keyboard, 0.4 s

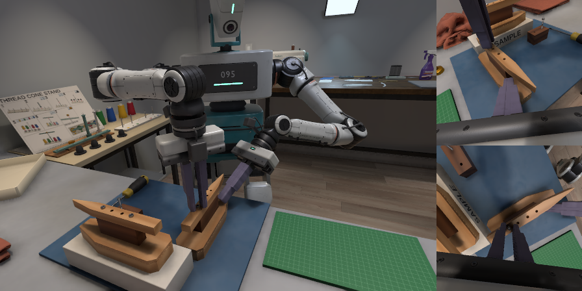R -64 313 434, 0 100 1, 90 0 44, 16. L -6 366 527, -64 59 -49, -60 1 80, 0. Camera 422, -2 38 92, 100 6 0

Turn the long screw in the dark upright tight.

R> q9 x16
